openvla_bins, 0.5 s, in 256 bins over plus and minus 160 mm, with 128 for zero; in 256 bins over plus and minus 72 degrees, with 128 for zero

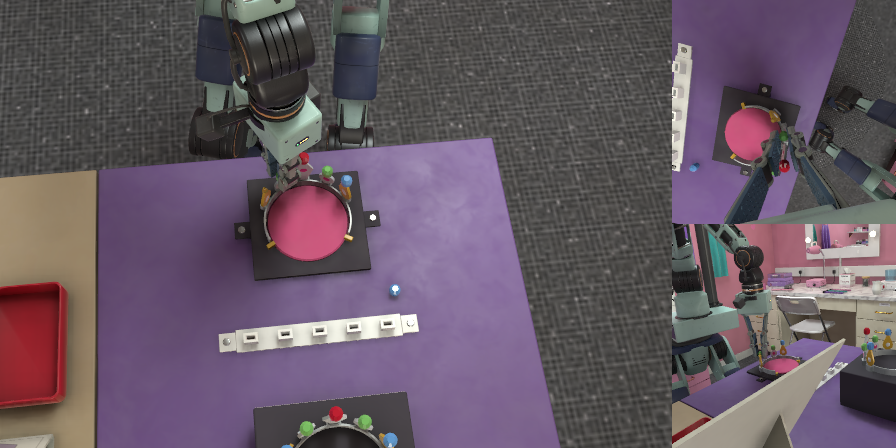R -73 -71 977, -4 38 92, -60 -75 28, 14. Camera 947, 4 -38 -93

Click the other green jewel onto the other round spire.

128 127 125 128 128 128 59
